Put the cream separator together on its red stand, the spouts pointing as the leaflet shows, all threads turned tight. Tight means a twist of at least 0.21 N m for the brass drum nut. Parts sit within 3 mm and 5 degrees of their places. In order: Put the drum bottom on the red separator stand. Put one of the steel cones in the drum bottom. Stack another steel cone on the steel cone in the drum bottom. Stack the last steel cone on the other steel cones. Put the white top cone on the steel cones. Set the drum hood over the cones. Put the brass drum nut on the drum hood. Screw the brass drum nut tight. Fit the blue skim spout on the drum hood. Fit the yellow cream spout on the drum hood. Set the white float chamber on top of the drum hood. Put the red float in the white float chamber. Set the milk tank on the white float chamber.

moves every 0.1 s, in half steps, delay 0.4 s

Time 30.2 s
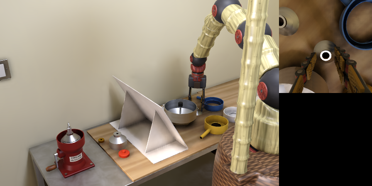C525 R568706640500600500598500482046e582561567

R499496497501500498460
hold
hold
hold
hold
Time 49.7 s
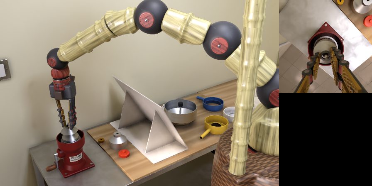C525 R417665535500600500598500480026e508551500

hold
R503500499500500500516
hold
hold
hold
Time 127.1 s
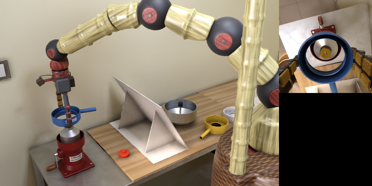C525 R417657534500600500464500593114e510547499

R505542498
R503526499
R505520498
R504514499
R503512499
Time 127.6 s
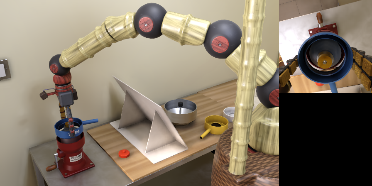C525 R418672535500600500463500593114e507554501

R503506499
R503498499
hold
hold
R504498499500500500518
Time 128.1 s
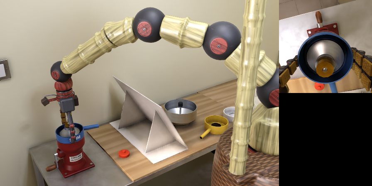C525 R418678535500600500463500593114e506558501

hold
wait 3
Re485512505
hold
hold
hold
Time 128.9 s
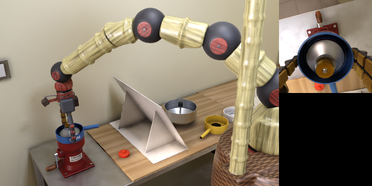C525 R418678535500600500463500593123e506558501

hold
hold
hold
R505494498
R507494498
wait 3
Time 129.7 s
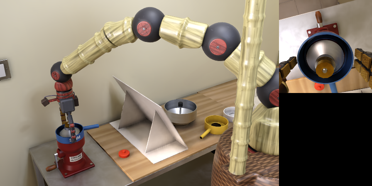C525 R418678535500600500463500593132e506558501

R503462499
R503424499
R504396499
R515400501499504502500
R539422510499510504500
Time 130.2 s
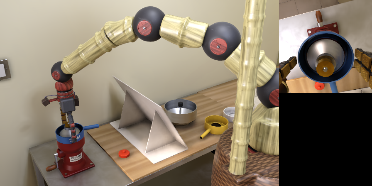C525 R419678535500600500463500593132e506557501

R569446521498516506500
R599462532497520508500
R615460540497522509500
R626462539496524511500
R627462537498524512500
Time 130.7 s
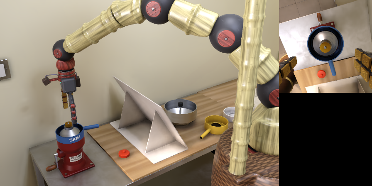C525 R424656536497600500467499595132e513543500

R625464537498526512500
R622464538498530512500
R624466540500532513500
R626468541500532513500
R626472541502530513500
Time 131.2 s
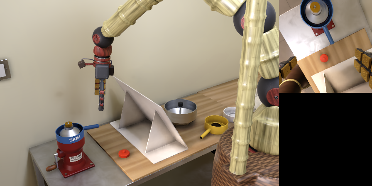C525 R454647547486599499488499599132e537522501

R626476541503532514500
R626484541503532514500
R627494542503534514500
R626512541505534515500e555488494
R624528540508536513500e545498499
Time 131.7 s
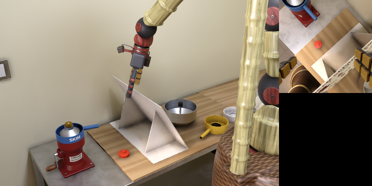C525 R486640558473596505517500599132e562508498

R619546536508536513500
R616560533510536512500
R610566531510534512500
R607570528511534510500
R602572528511532510500
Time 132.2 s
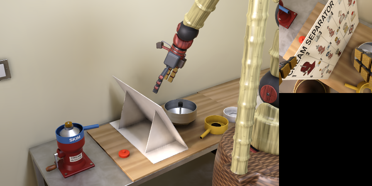C525 R519642569463591519547500589132e581503494

R601574528512530509500
R602576528512530509500
R604576529512530507500e522578499
R606578530512528507500
R606578532511526504500e520556545
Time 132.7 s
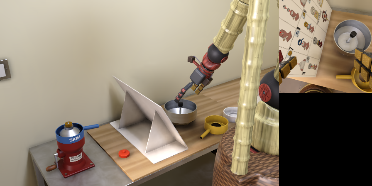C525 R547661576461584537570501571132e592519488

R600572530511524504500e521540571
R594566528512520502500
R579554522510516502500
R562542516506512500500
R536520511504508499500
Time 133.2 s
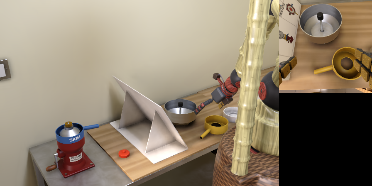C525 R574681584466578553585501552132e598538490

R513506505
hold
hold
hold
hold
